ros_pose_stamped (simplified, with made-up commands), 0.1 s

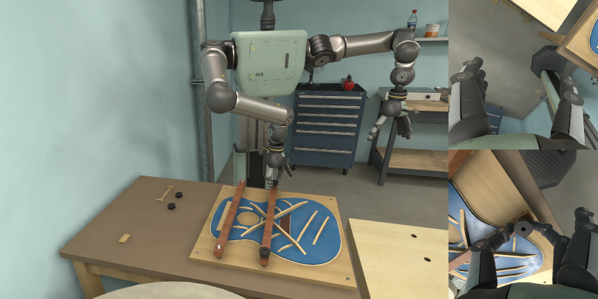R 297 -24 76, 0 -1 -100, -58 82 -1, 28, tips 0 -23 145, 23 88 140, 0 22 147, -23 94 136. L 371 415 276, -1 1 -100, 0 -100 -1, 126, tips 0 76 145, 23 -74 147, 0 -74 147, -23 -74 147. Base. Camera 1226 -391 670, -90 15 -41, 17 98 -3
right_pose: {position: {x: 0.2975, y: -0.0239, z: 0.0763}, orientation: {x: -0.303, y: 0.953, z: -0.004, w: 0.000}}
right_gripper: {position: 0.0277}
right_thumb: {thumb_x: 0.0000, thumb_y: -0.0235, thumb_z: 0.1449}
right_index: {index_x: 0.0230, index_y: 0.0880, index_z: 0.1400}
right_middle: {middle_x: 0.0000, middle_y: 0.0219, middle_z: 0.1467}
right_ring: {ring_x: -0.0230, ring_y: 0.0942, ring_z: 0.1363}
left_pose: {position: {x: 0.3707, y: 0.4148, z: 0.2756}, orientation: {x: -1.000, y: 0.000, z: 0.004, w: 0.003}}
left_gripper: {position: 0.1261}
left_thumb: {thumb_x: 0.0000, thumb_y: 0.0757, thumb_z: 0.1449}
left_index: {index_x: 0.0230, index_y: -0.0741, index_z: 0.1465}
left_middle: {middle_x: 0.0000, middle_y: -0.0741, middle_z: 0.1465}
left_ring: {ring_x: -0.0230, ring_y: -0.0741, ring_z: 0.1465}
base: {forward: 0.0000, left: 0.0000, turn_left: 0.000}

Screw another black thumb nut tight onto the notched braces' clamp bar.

right_pose: {position: {x: 0.2979, y: -0.0240, z: 0.0768}, orientation: {x: -0.077, y: 0.997, z: -0.005, w: -0.001}}
right_gripper: {position: 0.0131}
right_thumb: {thumb_x: 0.0000, thumb_y: -0.0193, thumb_z: 0.1439}
right_index: {index_x: 0.0230, index_y: 0.0860, index_z: 0.1410}
right_middle: {middle_x: 0.0000, middle_y: 0.0154, middle_z: 0.1446}
right_ring: {ring_x: -0.0230, ring_y: 0.0922, ring_z: 0.1373}
left_pose: {position: {x: 0.3707, y: 0.4149, z: 0.2756}, orientation: {x: -1.000, y: 0.000, z: 0.004, w: 0.003}}
base: {forward: 0.0002, left: 0.0001, turn_left: 0.000}
